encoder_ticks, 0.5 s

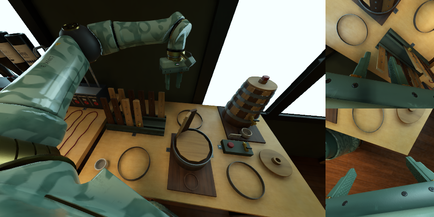R joints 115 79 -96 125 -122 119 132, 373 -358 289, 1 0 -100, 81 -59 1, 110. L joints 114 35 -99 83 -112 114 56, 539 206 314, -5 -2 -100, -73 68 2, 40. Torso joints 316. Base. Head 29 45. Camera 146 39 594, 62 34 -71, 49 -87 0
3357,2952,957,3473,658,3406,3547,110,3345,2451,921,2993,772,3346,2687,40,316,0,0,2048,2378,2562

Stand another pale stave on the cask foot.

3357,2951,956,3473,658,3406,3546,110,3278,2457,923,2820,748,3363,2985,40,316,0,0,2048,2378,2562
